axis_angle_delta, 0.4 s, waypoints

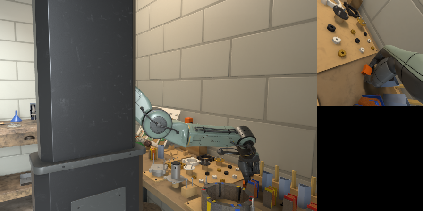R -126 -683 16, -14 -11 -98, 50 -87 3, 14, tips 20 32 148, 21 79 150, 8 53 79, -13 49 71. Base. Camera -653 166 431, 82 -57 -9, -57 -82 1

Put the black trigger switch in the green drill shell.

position: 3.1 0.9 2.3; rotation: -0.06 -0.02 1.00 0.7; gripper: 0.0; thumb: 0.2 1.8 -0.5; index: 0.3 -1.7 -0.5; middle: 0.0 0.0 -0.3; ring: 0.0 0.1 -0.4
base: 0.0 0.0 0.0
